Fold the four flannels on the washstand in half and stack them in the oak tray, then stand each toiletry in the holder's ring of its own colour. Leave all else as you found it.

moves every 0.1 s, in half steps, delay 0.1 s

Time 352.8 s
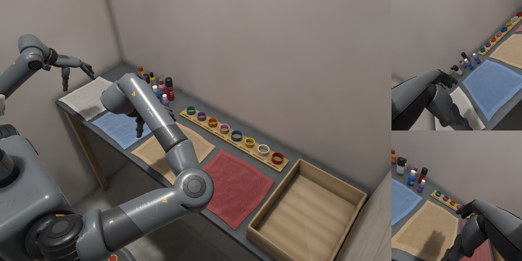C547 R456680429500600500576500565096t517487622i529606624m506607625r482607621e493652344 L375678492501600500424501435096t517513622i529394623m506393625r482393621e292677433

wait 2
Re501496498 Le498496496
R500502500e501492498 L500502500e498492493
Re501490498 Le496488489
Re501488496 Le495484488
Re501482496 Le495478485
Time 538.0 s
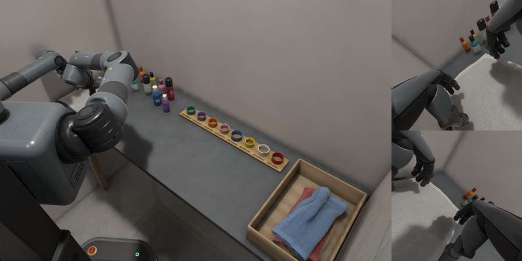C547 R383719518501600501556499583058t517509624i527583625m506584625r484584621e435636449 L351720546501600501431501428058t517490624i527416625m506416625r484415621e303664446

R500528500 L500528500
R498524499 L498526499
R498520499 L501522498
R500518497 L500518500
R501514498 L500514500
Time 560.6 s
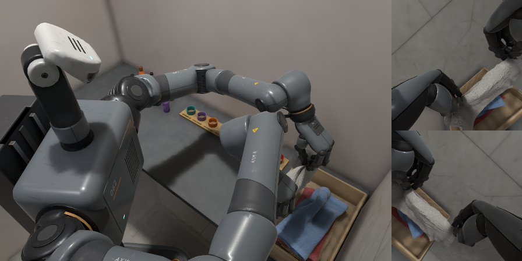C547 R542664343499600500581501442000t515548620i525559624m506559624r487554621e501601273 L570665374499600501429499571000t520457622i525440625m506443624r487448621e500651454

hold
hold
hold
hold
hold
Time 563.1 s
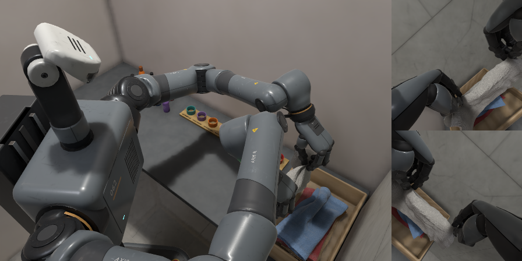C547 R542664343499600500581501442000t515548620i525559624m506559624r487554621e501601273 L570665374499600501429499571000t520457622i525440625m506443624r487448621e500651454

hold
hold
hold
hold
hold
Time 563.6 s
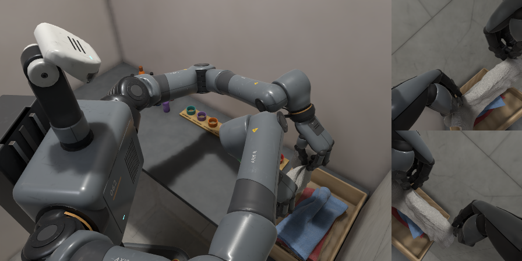C547 R542664343499600500581501442000t515548620i525559624m506559624r487554621e501601273 L570665374499600501429499571000t520457622i525440625m506443624r487448621e500651454

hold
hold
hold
R503502503 L502502504
R506506508 L506504508
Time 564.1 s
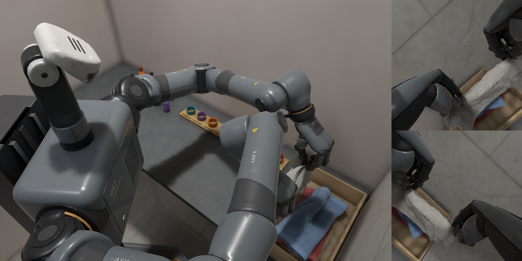C547 R542664343499600500581501442000t515548620i525559624m506559624r487554621e501601273 L570665374499600501429499571000t520457622i525440625m506443624r487448621e500651454

R510510513 L511510512
R513514516500498500500 L513514516
R516516519 L516516519500498500500
R517518520 L516518519
R517522517500498497500 L516520519
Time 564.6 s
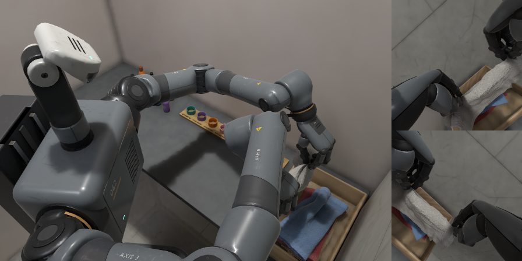C547 R546667347499600500582501443000t515548620i525559624m506559624r487554621e504604278 L574668378499600501429499570000t520457622i525440625m506443624r487448621e499652455

R515524516 L514522517498500499500
R514522514 L513522516
R513522516 L513524516500498500500
R512524513 L512524513
R509526511500498500500 L508524509
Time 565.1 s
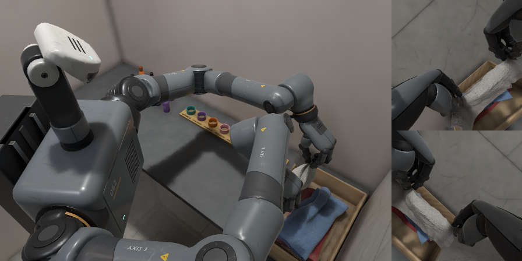C547 R550674352500600500582500443000t515548620i525559624m506559624r487554621e506607283 L578675382500600500428500569000t520457622i525440625m506443624r487448621e497654456

R509526508 L508526509
R506526508 L506526508
R506528508 L506528508
R506530508501498498500 L505530507500498500500
R506528505 L505528507
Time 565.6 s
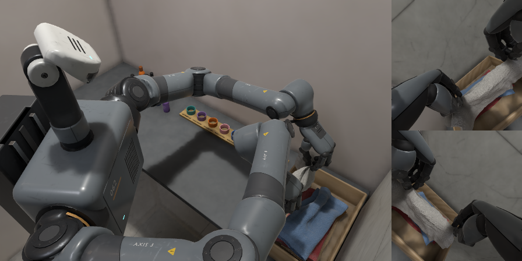C547 R552681354500600500583500444000t515548620i525559624m506559624r487554621e508611286 L580682385499600500428500569000t520457622i525440625m506443624r487448621e495657456

R503524503 L503524505
R502518501 L502518501
R502512501 L500512500
R500506500 L500506500
hold
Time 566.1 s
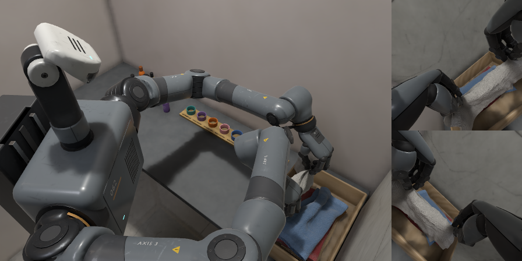C547 R553686355500600500583500445000t515548620i525559624m506559624r487554621e509613287 L581687385499600500427500568000t520457622i525440625m506443624r487448621e495659456

hold
hold
hold
L500504500
R501498498 L501508498
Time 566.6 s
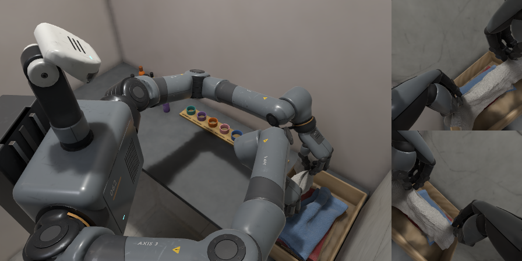C547 R553686355500600500583500445000t515548620i525559624m506559624r487554621e509613287 L581687385500600500427500568000t520457622i525440625m506443624r487448621e494659456

R503498497 L501514498
R503496497 L503518497
R503496497 L503520497
R503498497 L504518495
R503498497499500502500 L503518497
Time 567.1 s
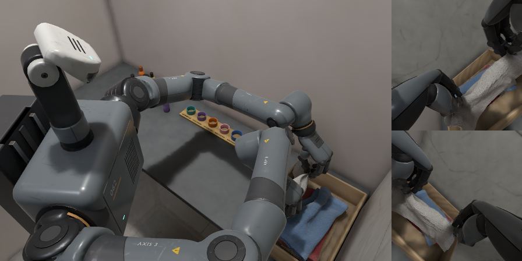C547 R554685354500600500583500445000t515548620i525559624m506559624r487554621e508613286 L581692385499600500427500568000t520457622i525440625m506443624r487448621e494661455

R503498497 L503518497501500498500
R503498497 L501516498
R503498497 L500512497
R501498498
hold
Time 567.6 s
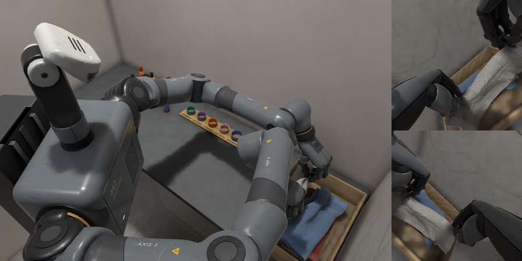C547 R555685353500600500583500445000t515548620i525559624m506559624r487554621e508613286 L582696384500600501427500568000t520457622i525440625m506443624r487448621e494662454

hold
hold
R500500500 L501502498
R501502498 L501504498
R503506497 L503506497
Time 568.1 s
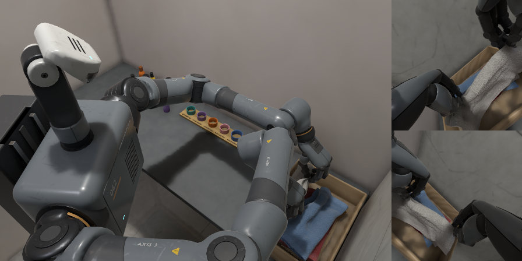C547 R555685353500600500583500445000t515548620i525559624m506559624r487554621e508613286 L582696384500600500427500568000t520457622i525440625m506443624r487448621e494662454

R504508495 L504508495
R505510494 L505512494498500499500
R505512494 L505514494
R505514494 L504514495499500502500
R505514494501500498500 L507510495
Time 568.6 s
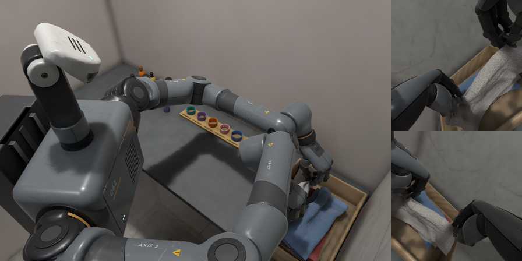C547 R556688352500600500583500445000t515548620i525559624m506559624r487554621e508614285 L583699383500600500427500568000t520457622i525440625m506443624r487448621e495664453

R505514497 L507510495
R505514497 L505510494
R504514495 L504510495
R504514495 L504510495
R504516495 L503510497
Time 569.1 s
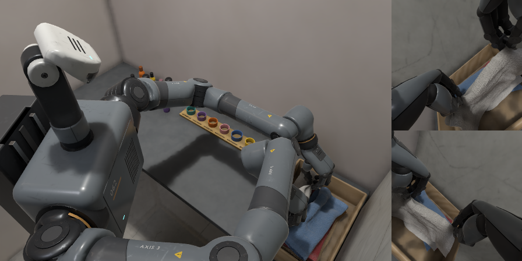C547 R558692351500600500583500445000t515548620i525559624m506559624r487554621e509616285 L585702381500600499427500568000t520457622i525440625m506443624r487448621e496665451

R503516497 L503508497
R501516498 L503508497
R501514498 L503506497
R501514498 L501506498
R501516498 L501506498
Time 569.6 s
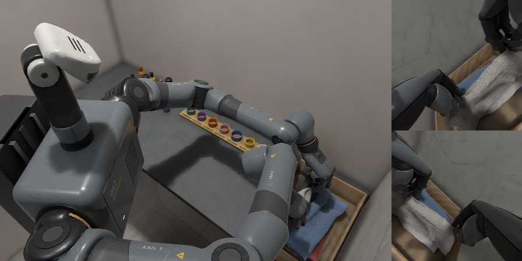C547 R559696350500600500583500445000t515548620i525559624m506559624r487554621e509619285 L586704381500600499427500568000t520457622i525440625m506443624r487448621e496666450

R501516498 L500506500
R501516498 L500506500
R498514499 L500504500
R498512499 L500502500
R500508500
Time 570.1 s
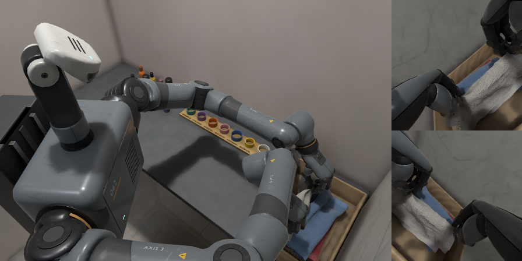C547 R559700350500600500583500445000t515548620i525559624m506559624r487554621e509621286 L586706381500600499427500568000t520457622i525440625m506443624r487448621e496666449

R500504500 L500500500
R499502502
hold
hold
hold
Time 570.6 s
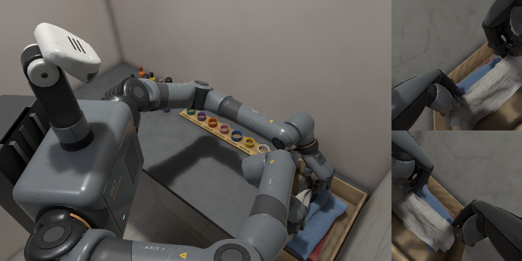C547 R559701350500600500583500445000t515548620i525559624m506559624r487554621e510621286 L586706381500600499427500568000t520457622i525440625m506443624r487448621e496666449

R500502500 L500502500
R500504503 L500504503
R499506504 L499504504
R499508507 L500504506
R499512507 L500506506
R500512506 L500508506
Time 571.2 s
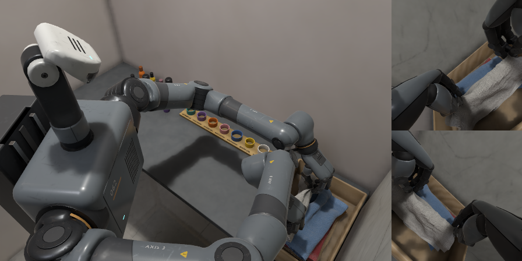C547 R559703351500600500583500445000t515548620i525559624m506559624r487554621e510622288 L586707382500600499427500568000t520457622i525440625m506443624r487448621e496666450

R502512504 L503510505501502498500
R503512503 L506510502
R506512500 L507508498
R508510497 L508506494498500499500
R509508492498500499500 L509506492
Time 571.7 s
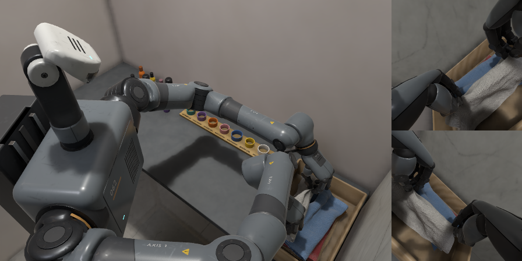C547 R560706352500600500583500445000t515548620i525559624m506559624r487554621e510624289 L588709382501600500427501569000t520457622i525440625m506443624r487448621e496667449

R512508489 L511506491498500499500
R513510488498500499500 L513504488
R514510486 L514506486
R514510486498500499500 L514506486498500499500
R512510486 L513506488
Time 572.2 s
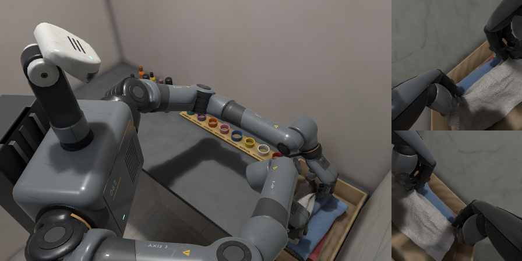C547 R564709349501600499583498445000t515548620i525559624m506559624r487554621e510626288 L591711379501600499427502569000t520457622i525440625m506443624r487448621e499668445

R510510488498500499500 L511506491500500497500
R511510491 L509506492
R511510491498500499500 L509506492497500497500
R509510492 L509508492
R509512492500500497500 L506510492
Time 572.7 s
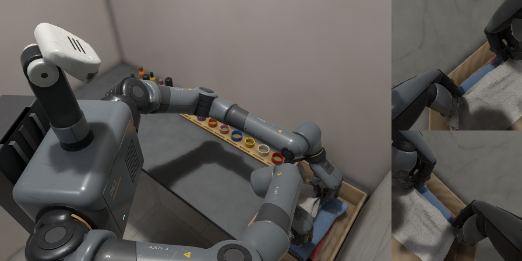C547 R567712346502600497583497445000t515548620i525559624m506559624r487554621e510627288 L594713376503600497427505568000t520457622i525439625m506443624r487448621e500669442

R509512492 L506508492500502497500
R508512491498500499500 L508508494
R508514491497500497500 L508508494498500499500
R508514494 L505508494
R507512495 L505508494498500499500
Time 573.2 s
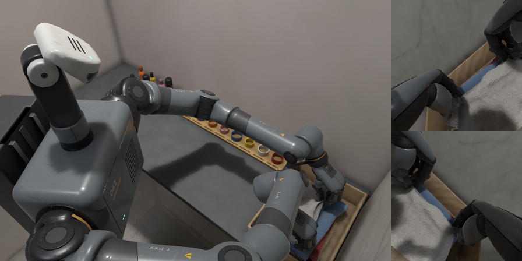C547 R569715343504600496583494445000t515548620i525559624m506559624r487554621e510629288 L596715375505600496427506569000t520457622i525439625m506443624r487448621e501669440

R505508494 L504508495
R504506495 L503506497
R504506495498502499500 L503504497
R503506497
hold
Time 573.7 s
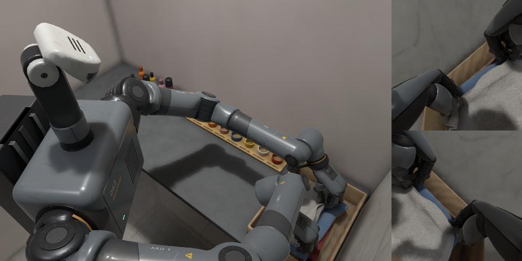C547 R571718342505600495583494444000t515548620i525559624m506559624r487554621e510630289 L597717374505600496427507568000t520457622i525439625m506443624r487448621e501670438

hold
hold
R501500498500498500500t507527484i498479490m500489495 L501500498t503468481i498526488m500510495r500499500
R503500497t504513493i499487495m500493497r500503500 L503500497498500499500t500481491i499517493m500506497r500497500
R504500495t502492502i500499500m500501500r499508500 L504500495t497503500i500503498m500497500r499491500
R505500497t502486504i500502501m500501501r499507500 L505500497t497509502i500501499r499493500
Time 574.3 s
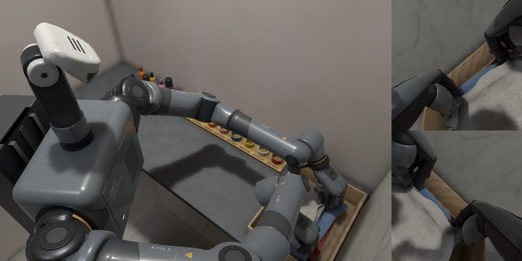C547 R571718342505600495583493445000t515547620i525559624m506559624r487555621e510630288 L598717373506600495427507568000t520457622i525439625m506443624r487447621e501670438

R504498498t503478504i501508501m500507501r499510500 L505498497t496516502i500496499m500492500r499491500
R503498497t502485503i500504500m500502500r500502500 L504498495t497512502i500498500m500496501r500497500
R503498497t500489501i501506500m500506500r499506500 L503500497t498514500i501493500m500493500r499493500
R503500497i500505500m500505500r500505500 L503500497t500508500i501494500m500494500r499493500
R503500497 L503498497t501504500
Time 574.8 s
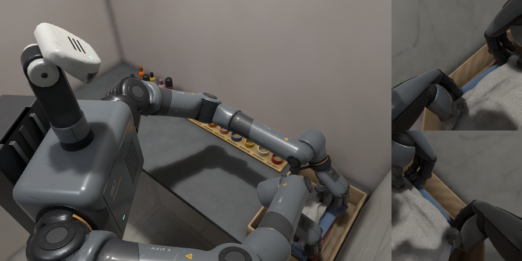C547 R572717341505600495583493445022t517526624i525565625m506565625r486565621e510630288 L599717372506600495428508568023t516475624i525435624m506435624r486436621e502670437

R503500497m500503500 L503498497t501500500
hold
R501498498 L501498498t500499500
R500492500 L500494500t500499500
R500486500 L500488500
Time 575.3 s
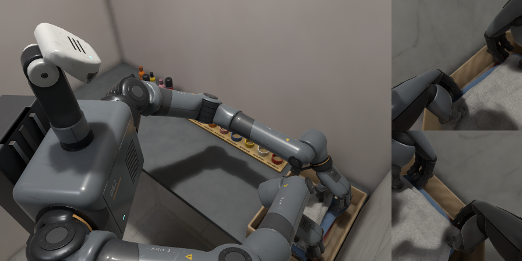C547 R573717340505600495583493445028t517524624i526569625m506569625r485569621e510630288 L600716372506600495427508568029t517476624i526431624m506431624r485431621e503669436

R500480500 L500480500502500501500
R500474500502500501500 L500474500
R500466500 L499466502502500501500
R498462499502500501500 L499462502
R495462503502500501500 L496462502500500503500
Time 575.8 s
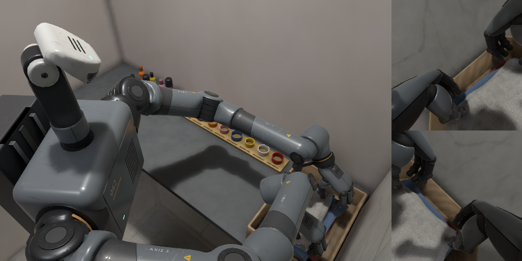C547 R573710340504600496583495445028t517524624i526569625m506569625r485569621e510625285 L599710372505600496427506569028t517476624i526431624m506431624r485431621e504667437

R492460503502500501500t500499500i500501500m500501500r500502500 L492464503502500504500t500502500i500497500m500498500r500497500
R485462505503500503500t500498500i500503500m500502500r500503500 L486462504
R482464506t500499500i500501500m500501500r500501500 L482462506502500501500t500503500m500497500r500497500
R479464506502500501500t500496500i500504500m500504500r500504500 L478466507503500503500t500504500i500497500m500497500r500497500
R476468506502500504500t500498500i500501500m500501500r500501500 L477468509t500503500
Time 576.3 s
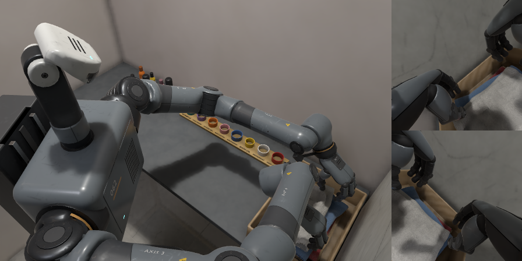C547 R569700342503600498583497445031t517523624i526571625m506571625r485571621e509619282 L596700373503600497427504569033t517478624i526428624m506428624r485428621e504664441

R476472506t500494500i501505500m500506500r500505500 L476472506t500505500i500496500m500496500r500496500
R475474510t500499500i500501500m500501500r500501500 L477474509502500501500t500502500i500498500m500498500r500498500e491488523
R472476511t500494500i501506500m500506500r499506500 L474478509t500505500i500495500m500495500r500495500e491488523
R469476508502500501500t500499500i500501500m500501500r500501500 L471478509500500503500t500502500i500498500m500498500r500498500
R467478508t500494500i501506500m500506500r499506500 L467480508500500503500t500506500i501495500m500494500r499494500
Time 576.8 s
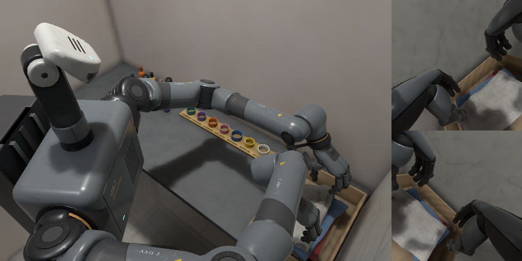C547 R562693344501600499584499445042t517518624i526576625m506576625r485577621e508615281 L589693375502600499427502569044t517483624i526423624m506423624r485423621e501661447

R467482508t500499500i500501500m500501500r500501500 L467482508t500502500i500498500m500498500r500498500
R468486510t500494500i501506500m500506500r499506500 L468486510502500501500t500506500i501494500m500494500r499494500
R472488508t500494500i500505500m500505500r500505500 L472488508
R479492506502500501500 L479492506
R485496503 L485496503
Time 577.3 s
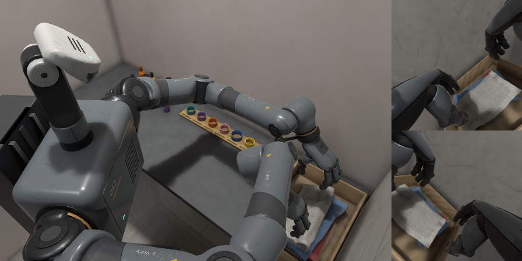C547 R554689346501600500584499445055t517511624i527583625m506583625r484583621e507612280 L581689378501600499427501569056t517489624i527417624m506416624r484416621e497661453

R492498501
hold
hold
hold
B499500503
B498500513
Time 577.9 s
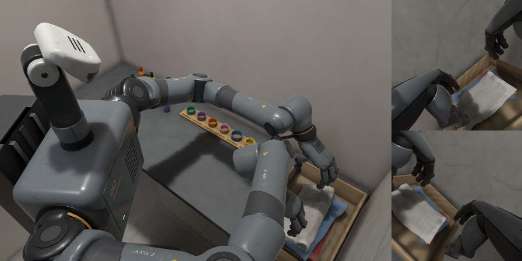C547 R552688347500600500583500445058t517509624i527583625m506584625r484584621e507612280 L579688378500600499427501569058t517490624i527416624m506416624r484416621e496661453

B495500527
R499498504 L498498506 B493500542
L496498507500498500500 B490500555
R498498506 B489499564
R497500503 L496500502 B487499570
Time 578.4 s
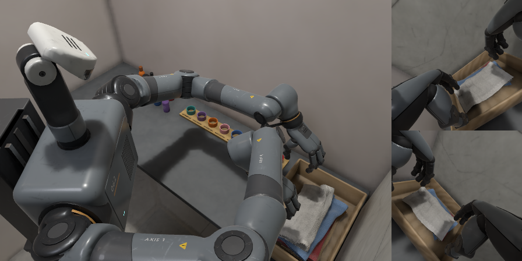C547 R549688365500600501590500457058t517509624i527584625m506584625r484584621e513612295 L571688400500600500418500557058t517490624i527416624m506416624r484416621e475661464

B487499573
B486499575
L500498500 B487499574
B487499570
B488499563
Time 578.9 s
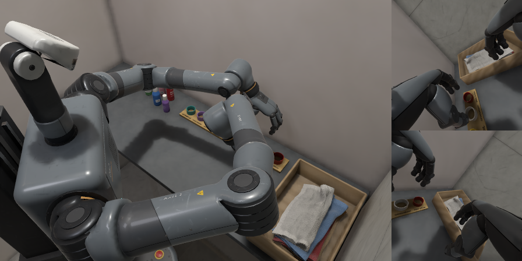C547 R533688399500600500599500483058t517509624i527584625m506584625r484584621e519612322 L546688439500600500406500533058t517490624i527416624m506416624r484416621e436661474

B490499553
L501500496 B493499540
R503500497 B495500527
B497500513
R504500495 L504500495
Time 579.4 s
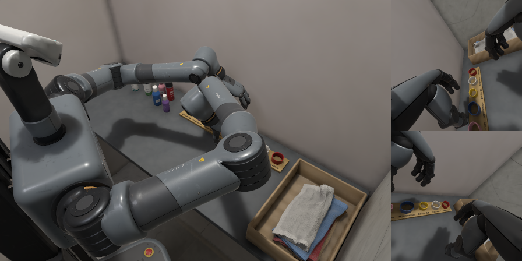C547 R520688417500600500600500499058t517509624i527584625m506584625r484584621e519612336 L526688458501600500402501517058t517490624i527416624m506416624r484416621e415661475

hold
hold
hold
hold
R504498495 L492498506500498500500t500497500i500503500m500503500r500503500
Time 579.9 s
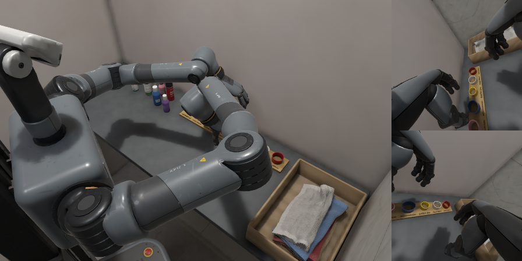C547 R521688416500600501600500499058t517509624i527584625m506584625r484584621e519612335 L526688457500600500402500517058t517490624i527416624m506416624r484416621e416661475

R510498488500498500500 L487498512500494500500t501492500i500504500m500502500
R514498480500496500500 L480498517500490500500t500498500i500503500r500502500
R519496474500496500500 L473498522500486500500t500494500i500503500m500502500r500501500
R523496470500496500500 L466496534500484500500t500502500i500500501m500501500
R527494465500494500500 L459496539500482500500i500499500
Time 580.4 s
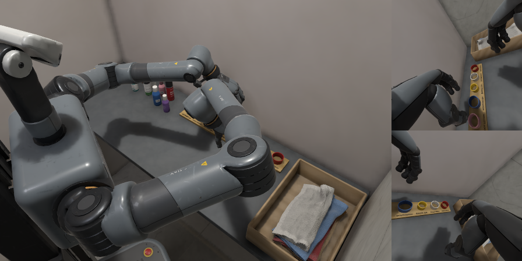C547 R525688411500600500600500502058t517509624i527584625m506584625r484584621e520611328 L520688463501600500400501507049t517484624i527420625m506419624r484418621e409660477

R531494461500492500500 L455496543500478500500i500499500
R535494456500492500500 L450498547502476501500
R536494455500492500500 L449498548502474501500
R535494456498494499500 L450498549499474502500
R532494456498494499500 L450498549499476502500
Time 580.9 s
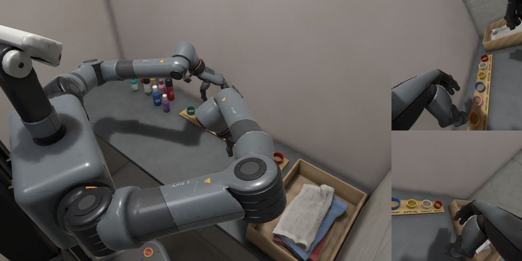C547 R533686401500600501600500509058t517509624i527584625m506584625r484584621e521609314 L508687474501600500401501487052t517487624i527419625m506419625r484419621e394658478

R533494455500492500500 L449500551502476501500
R533496455499492502500 L449500551502476501500
R532496456499492502500 L451498548500476500500
R531496458500492500500 L452500551500474500500
R532494459500492500500 L452500551500476500500
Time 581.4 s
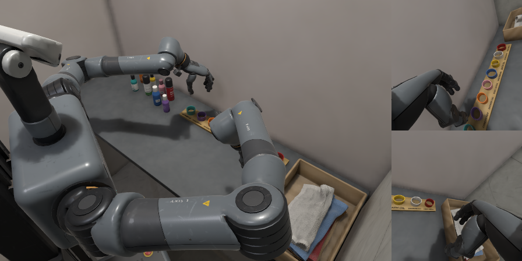C547 R542685389500600500599500516058t517509624i527584625m506584625r484584621e519608299 L495687488500600500406500465052t517487624i527419625m506419625r484419621e381653478

R532494459498494499500 L452500551502476501500
R531496458498494499500 L452502551502476501500e464482493
R529496457500492500500 L452504551500478503500e464480493
R529496457500492500500 L452504551500478500500
R528496458500492500500 L452504551500478500500
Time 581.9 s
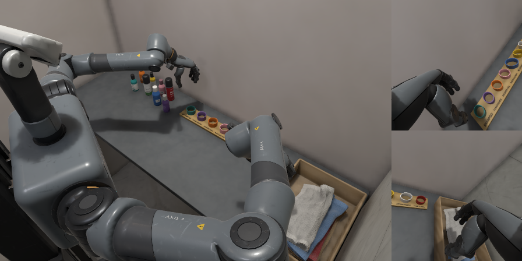C547 R550683378500600500597500523058t517509624i527584625m506584625r484584621e515608286 L482688502500600500416500445052t517487624i527419625m506419624r484419621e371649475

R531496458500492500500 L450506552502478501500
R529496459500492500500 L452506554502476501500
R527496460500494500500 L454508550500478500500
R525498461500494500500 L457508547500480500500
R521498466500494500500 L461506543502482501500
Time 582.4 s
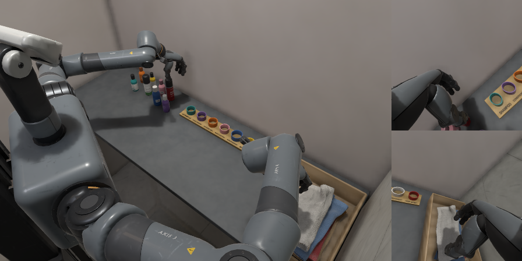C547 R558683366500600500595500530058t517509624i527584625m506584625r484584621e510608276 L469689516501600500430500429052t517487624i527419625m506419624r484419621e364650472

R519498472500494500500 L466506537502484501500
R515498476500496500500 L473506529500486500500
R510498482499496502500 L479504522500490500500
R508498488 L486504517499492502500
R505500494 L492502509
